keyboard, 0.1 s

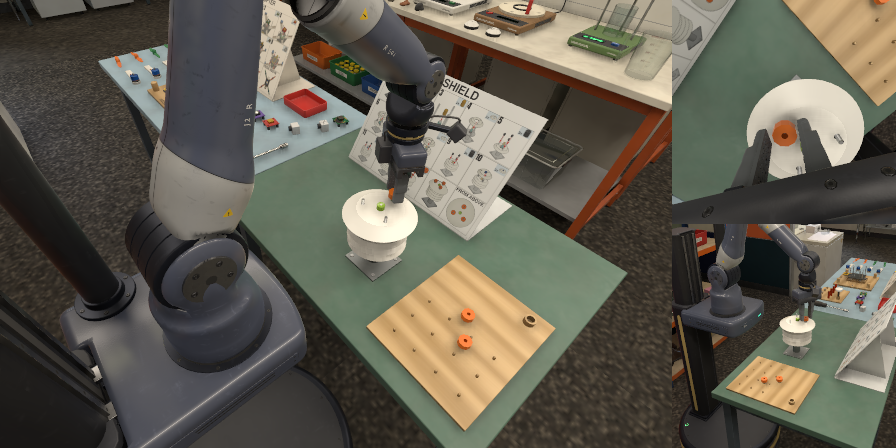R 121 461 534, 0 100 0, 16 0 -99, 31. Base. Camera 644, 1 72 69, 100 -2 0

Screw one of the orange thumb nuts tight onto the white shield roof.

> s1 x13
